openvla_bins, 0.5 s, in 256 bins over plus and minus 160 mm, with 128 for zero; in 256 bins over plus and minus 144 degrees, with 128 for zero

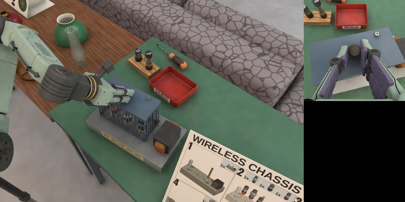R -88 -26 784, 51 5 86, 69 58 -44, 22. Base. Camera 833, -2 -59 -81

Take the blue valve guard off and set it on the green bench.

127 119 119 129 130 129 0 128 128 128
